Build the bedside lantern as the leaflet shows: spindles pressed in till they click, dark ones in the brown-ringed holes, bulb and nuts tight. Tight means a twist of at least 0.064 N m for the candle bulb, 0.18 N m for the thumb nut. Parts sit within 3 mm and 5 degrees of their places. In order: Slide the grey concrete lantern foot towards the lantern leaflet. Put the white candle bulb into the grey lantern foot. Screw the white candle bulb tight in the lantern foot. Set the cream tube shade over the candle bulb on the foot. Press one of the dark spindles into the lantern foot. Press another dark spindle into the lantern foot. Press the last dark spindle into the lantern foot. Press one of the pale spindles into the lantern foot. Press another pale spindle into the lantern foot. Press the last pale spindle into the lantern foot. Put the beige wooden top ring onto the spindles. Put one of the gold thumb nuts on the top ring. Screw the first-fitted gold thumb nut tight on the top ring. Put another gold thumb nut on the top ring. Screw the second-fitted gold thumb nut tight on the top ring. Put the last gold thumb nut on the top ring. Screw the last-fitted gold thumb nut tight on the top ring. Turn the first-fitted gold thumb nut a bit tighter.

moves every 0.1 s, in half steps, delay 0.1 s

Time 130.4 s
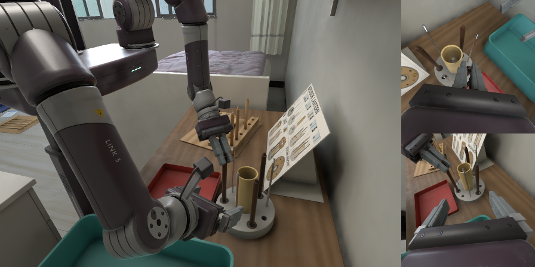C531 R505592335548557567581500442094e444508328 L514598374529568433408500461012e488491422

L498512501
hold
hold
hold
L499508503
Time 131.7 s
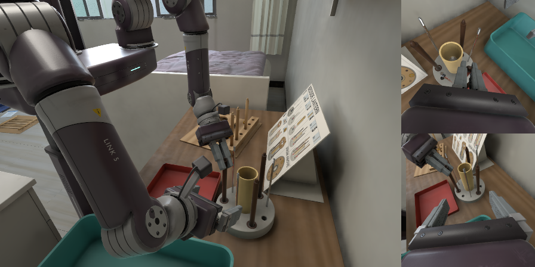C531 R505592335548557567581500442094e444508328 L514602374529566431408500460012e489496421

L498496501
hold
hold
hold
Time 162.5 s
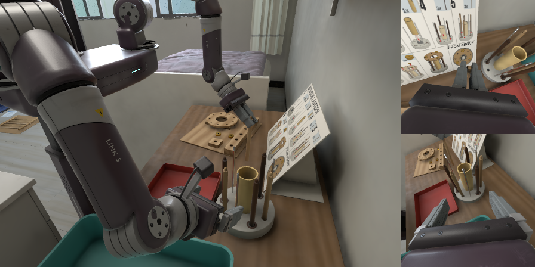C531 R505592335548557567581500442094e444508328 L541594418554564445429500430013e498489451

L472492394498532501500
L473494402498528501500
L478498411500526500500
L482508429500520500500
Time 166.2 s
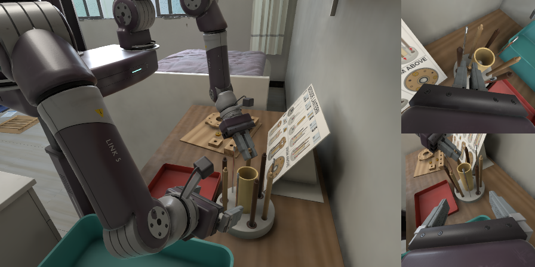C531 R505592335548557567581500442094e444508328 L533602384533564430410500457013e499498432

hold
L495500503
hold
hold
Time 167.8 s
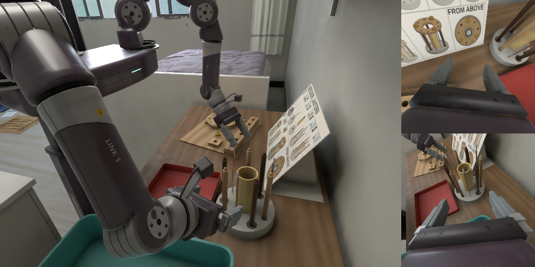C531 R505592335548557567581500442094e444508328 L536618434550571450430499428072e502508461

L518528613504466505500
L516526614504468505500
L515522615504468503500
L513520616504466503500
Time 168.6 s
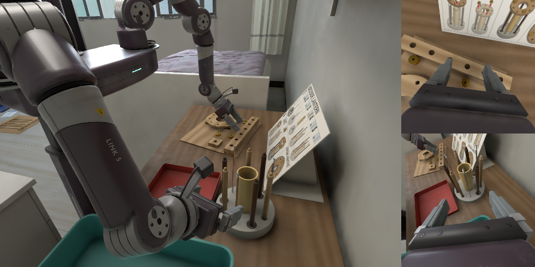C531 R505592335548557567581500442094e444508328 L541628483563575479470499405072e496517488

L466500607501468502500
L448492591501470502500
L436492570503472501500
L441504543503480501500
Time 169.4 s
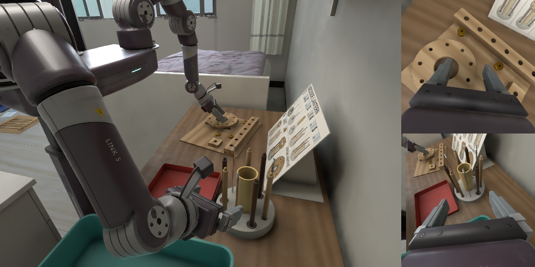C531 R505592335548557567581500442094e444508328 L526631508565576498499499400072e482519502

hold
hold
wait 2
L497496499
hold
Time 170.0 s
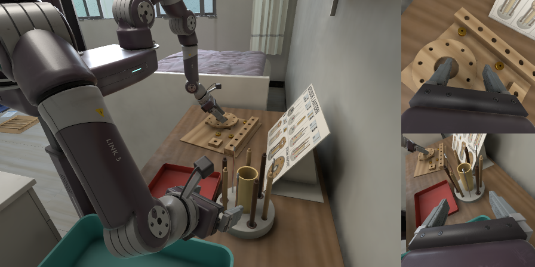C531 R505592335547557567581500442094e444508328 L526631508565576499499499400072e482519502

hold
hold
L502524499500498500497
L504546498
L504548498502500499500
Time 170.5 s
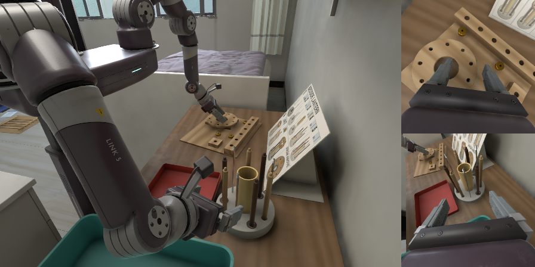C531 R505592335548557567581500442094e444508328 L526633508565576499499499400069e482521501

L500536500
L497524499
L496514500
L496506497
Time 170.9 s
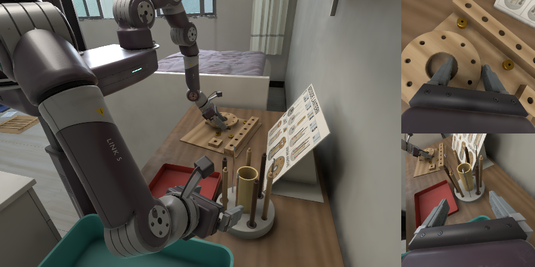C531 R505592335547557567581500442094e444508328 L527641508565576499499500400069e482529500

hold
hold
L498498501500500500460
L498498501499500498460
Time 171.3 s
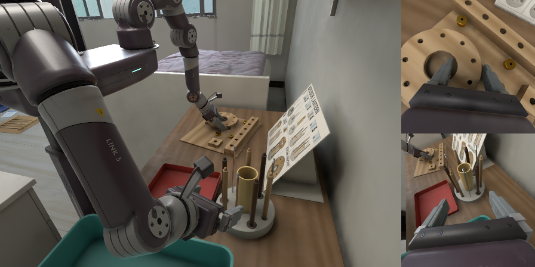C531 R505592335547557567581500442094e444508328 L527643507565576500499500400069e482530500

L497498499499500498460
L497500499500500500490
L497500499498500501490
L497498499497500499490
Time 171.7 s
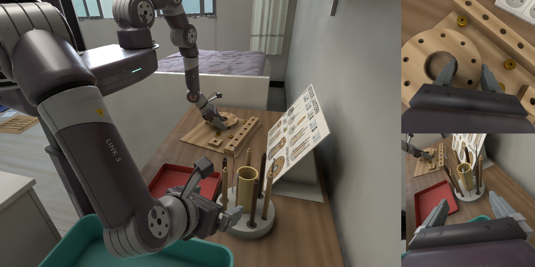C531 R505592335548557567581500442094e444508328 L527642507565576500499501400058e482530500

hold
hold
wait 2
L497488499
L497474499
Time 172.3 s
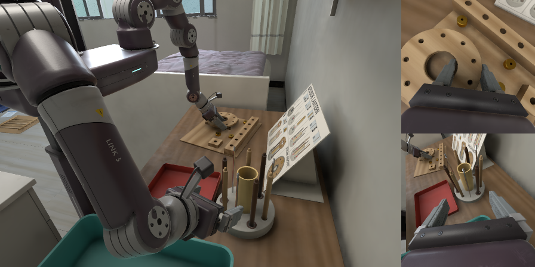C531 R505592335548557567581500442094e444508328 L527642507565576500499501400058e482530500

L498456501
L500442496499502498500
L503440465500510500500
L507446430500522500500
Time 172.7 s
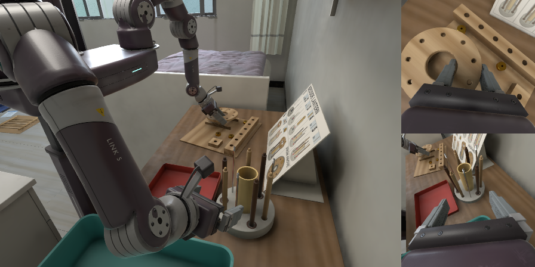C531 R505592335547557567581500442094e444508328 L526633506565576499499500400056e482522501

L510454404499530498500
L511458393499534498500
L509458387499538498500
L504458387499540498490
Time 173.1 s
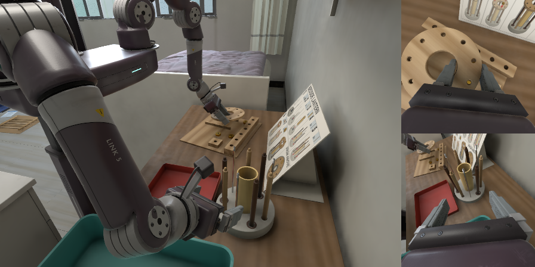C531 R505592335547557567581500442094e444508328 L529623486563576486477500403056e487512493

L502458388499540498500
L501458389497540499500
L500456392497540499500
L498452393499540498500
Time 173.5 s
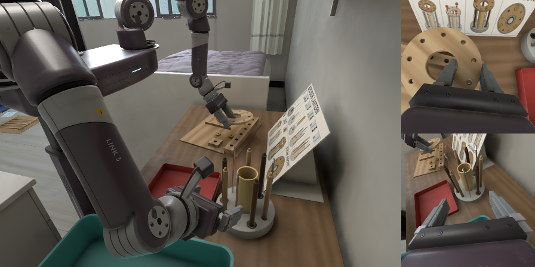C531 R505592335547557567581500442094e444508328 L530615463556576468451500413056e493503482

L494448394499540498500
L488446395498540501500
L483444395498540501500
L482442396497540499500
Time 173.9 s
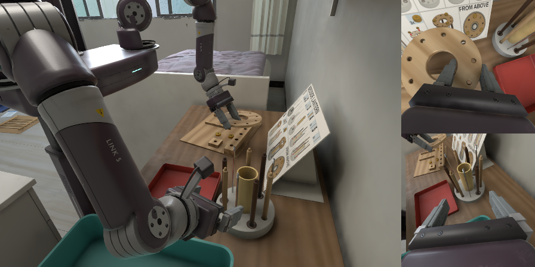C531 R505592335547557567581500442094e444508328 L528605440545577454428500430056e497493468

L480442397497540499500
L478444398497540499500
L475448397499538498500
L474452395498538501500
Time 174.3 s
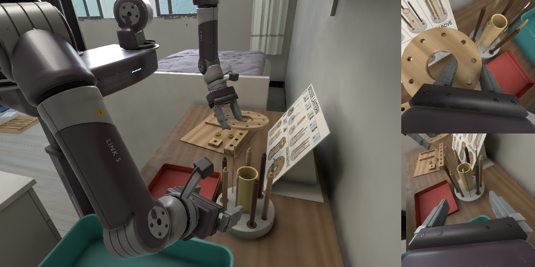C531 R505592335547557567581500442094e444508328 L524593418530577443412500453056e496482454

L475460392498538501500
L477466391497538499500
L477472391497536499500
L477478391500532500500
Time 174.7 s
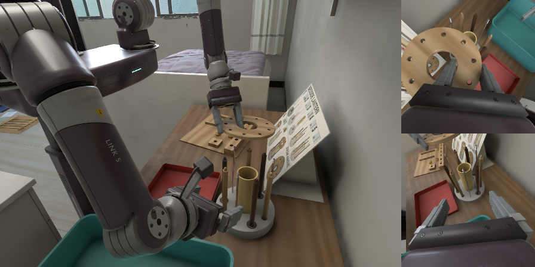C531 R505592335548557567581500442094e444508328 L519586395514577437402500478055e495475440

L480486397499528498500
L482494407497524499500
L486506425497520499500
L490514447499514498500
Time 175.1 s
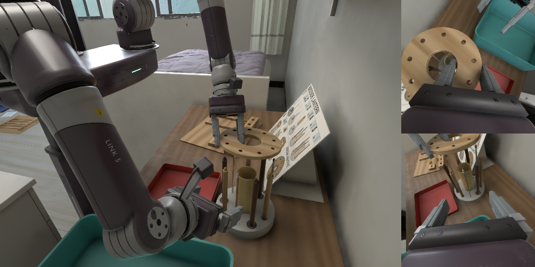C531 R505592335548557567581500442094e444508328 L515584374501577436400500498055e494475427

L493510472
L497502493498502501500
hold
L501496502
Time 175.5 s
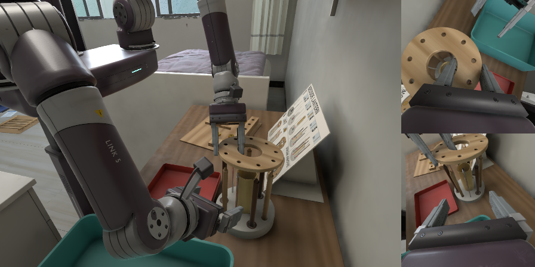C531 R505592335548557567581500442094e444508328 L514587369498577436400500503055e494478422

hold
L498500501501500497500
L499506503506498493500
L500510504510498489500
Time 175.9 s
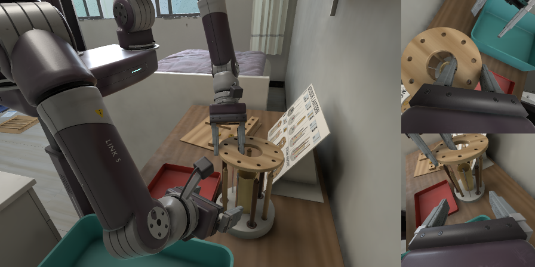C531 R505592335548557567581500442094e444508328 L514587369499577436400501503055e494478422

L497510504510498489500
L497508504507498492500
L499514503505498496500
L499520503
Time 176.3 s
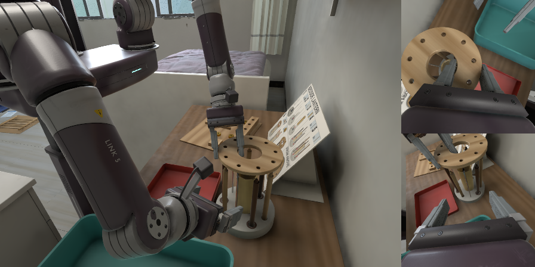C531 R505592335548557567581500442094e444508328 L515590369505581441400507501055e491479420

L499522503
L499520503
L496520502
L498518501
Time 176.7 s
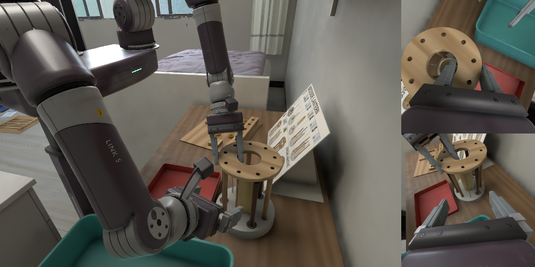C531 R505592335548557567581500442094e444508328 L515595369505581442400507501055e492483419

L499516503
L499510503
L499506503
hold
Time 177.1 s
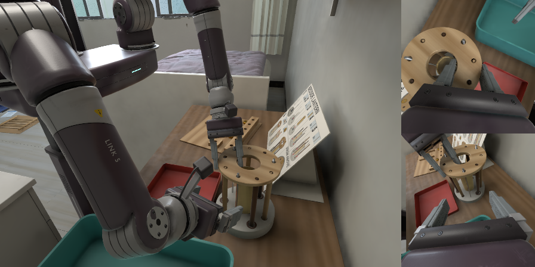C531 R505592335548557567581500442094e444508328 L515598369506581442400508501055e492487419

hold
L498500501500500500513
hold
hold
hold
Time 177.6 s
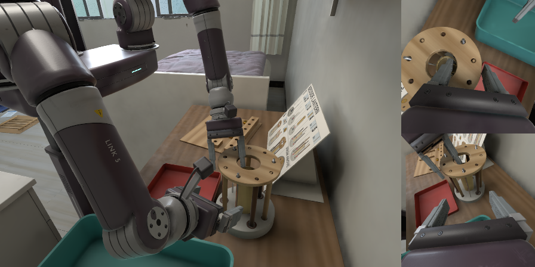C531 R505592335548557567581500442094e444508328 L514598369506581442400508501068e492487419

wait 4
L501498502
hold
hold
hold
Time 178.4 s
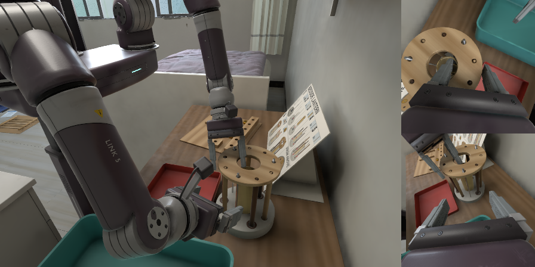C531 R505592335548557567581500442094e444508328 L515598369506581442400508501068e492487419

L497472504
L500446509
L509448542503494501500
L518464580507486501474
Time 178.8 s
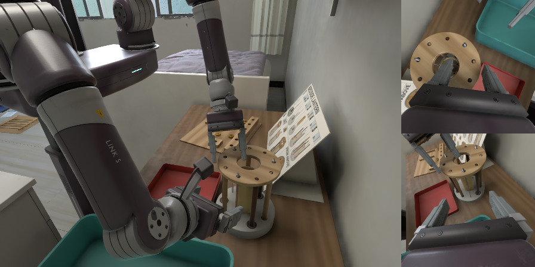C531 R505592335547557567581500442094e444508328 L515591371506581442400508500068e491482420

L525484603510480502500
L527500609510478502500
L528510611511474504500
L527514613511474504500
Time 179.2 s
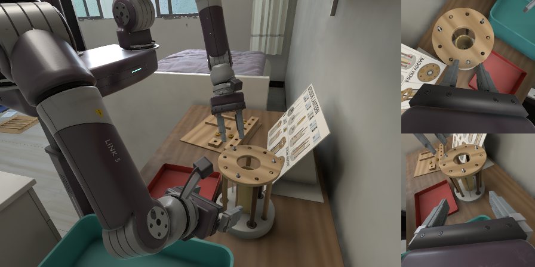C531 R505592335548557567581500442094e444508328 L521589392513585449401507486042e492475431

L527518613511472504500
L526522611511470504500
L526528611512470506500
L527532609512470506500
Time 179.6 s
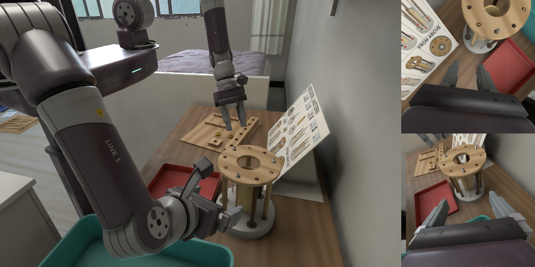C531 R505592335548557567581500442094e444508328 L527593415520588458406505467042e496475443

L529536608512470506500
L526538607512472506500
L526540607512472507500
L527542604512472507500
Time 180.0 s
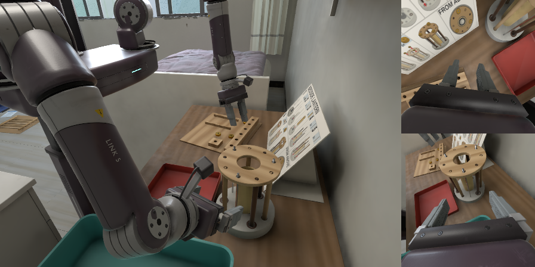C531 R505592335548557567581500442094e444508328 L533601438523592469414504448042e501480455

L529544603512472507500
L527544604511474508500
L527542604511476510500
L529540603511476510500
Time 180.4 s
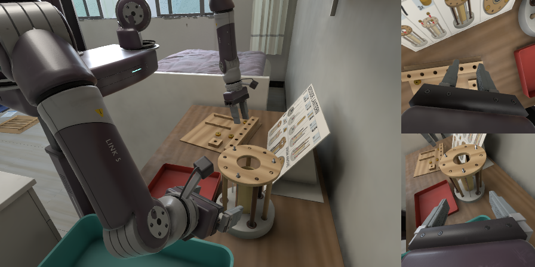C531 R505592335548557567581500442094e444508328 L539611459522595479425502433042e508488467

L531540603511478510500
L530538601510480511500
L527532594509484509500
L524528584508486507500
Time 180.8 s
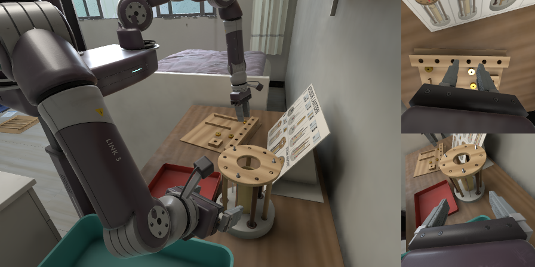C531 R505592335548557567581500442094e444508328 L546619480515598488436501423042e518495480

L524526579508488507500
L525528581508488507500
L525530586509488509500
L522530585508490512500
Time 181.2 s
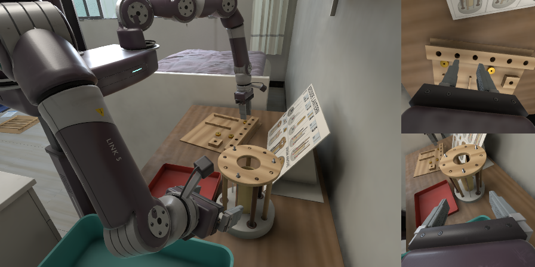C531 R505592335548557567581500442094e444508328 L552626498510599493443500418042e520504489

L522530583507492510500
L517530569508494507500
L511528550507496506500
L505516529504498505500
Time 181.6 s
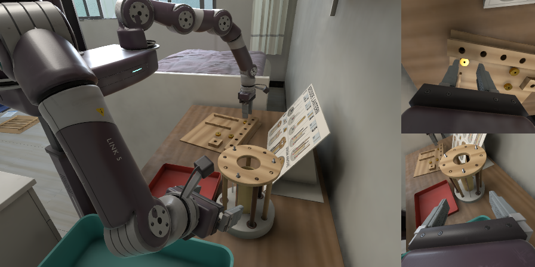C531 R505592335548557567581500442094e444508328 L556632513502600498447499415042e516519493

hold
hold
hold
hold
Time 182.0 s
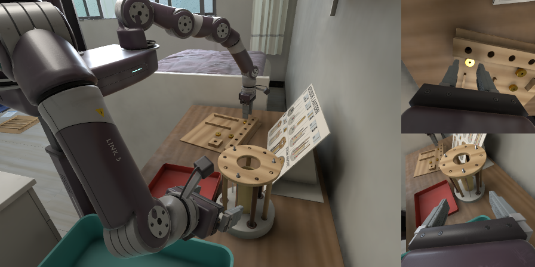C531 R505592335548557567581500442094e444508328 L557634516501600499447499415042e515526494

hold
hold
L496496497
hold
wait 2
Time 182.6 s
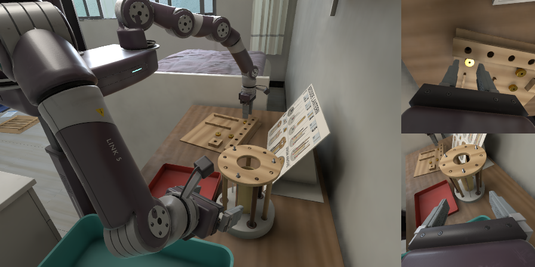C531 R505592335547557567581500442094e444508328 L557634515501600499447499415042e515525493

L492516497500498500496
L487532495503498501500
L489540496
L495538498
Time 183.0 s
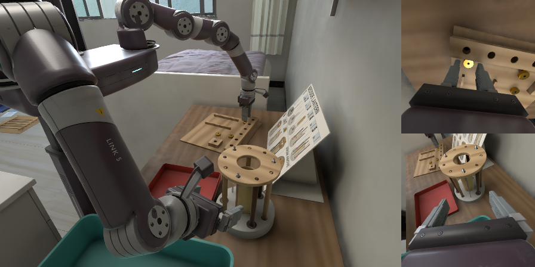C531 R505592335548557567581500442094e444508328 L555638515500600500448500415038e514529493

L496528497e479554488
L497516499e482538491
hold
hold
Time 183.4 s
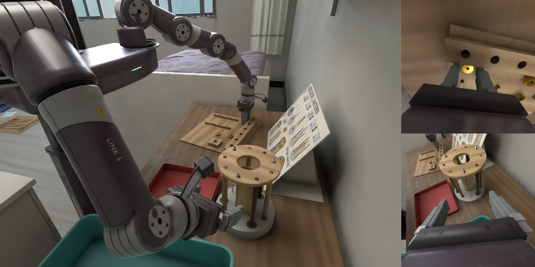C531 R505592335547557567581500442094e444508328 L555644515500600500448500415038e510539491

hold
L497498499500500500462
hold
L497496499
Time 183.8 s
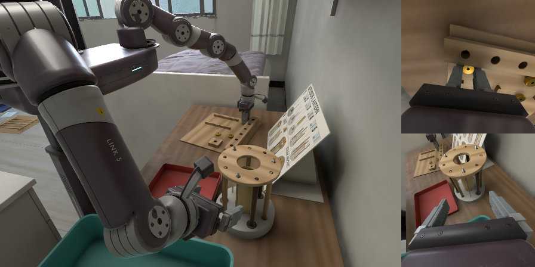C531 R505592335547557567581500442094e444508328 L555644515500600500448500415027e510540490

hold
hold
hold
L483474484499496498500
L464452466499494498500
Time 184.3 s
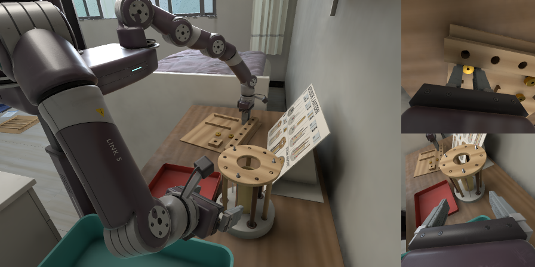C531 R505592335547557567581500442094e444508328 L555644515500600500448500415027e510540490

L445444444500494500500
L433452428499494503500
L433456419
L437460415
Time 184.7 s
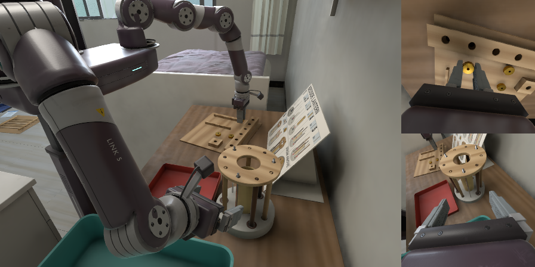C531 R505592335547557567581500442094e444508328 L546635504501600501452501412027e518514491

L446462410
L454460409498504501500
L463456407498508501500
L471452405499512503500
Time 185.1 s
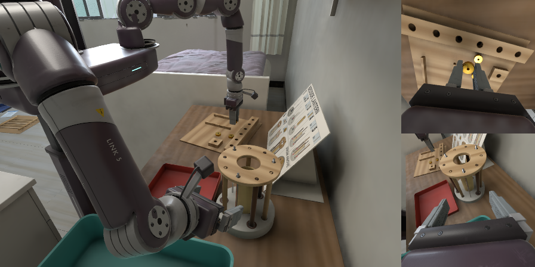C531 R505592335547557567581500442094e444508328 L535627486501600500452501413027e522501482

L479450404499512503500
L482450402498514501500
L487452402496516502500
L489450403496516502500
